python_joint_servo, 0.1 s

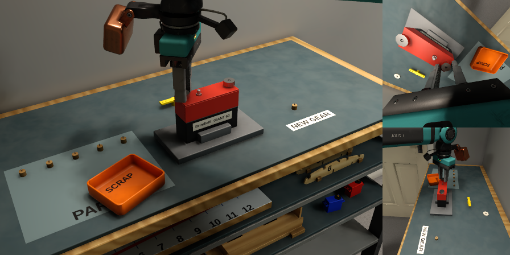R joints -39 13 80 0 86 -11, 633 462 132, 0 0 -100, -76 65 0, 29. Camera 6 755 520, 74 -36 -56, -45 -89 -2
arm.servo_j([-0.679, 0.234, 1.397, 0.001, 1.507, -0.189])
arm.gripper.move(0.029)

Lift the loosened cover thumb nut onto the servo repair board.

arm.servo_j([-0.679, 0.233, 1.399, 0.001, 1.506, 0.483])
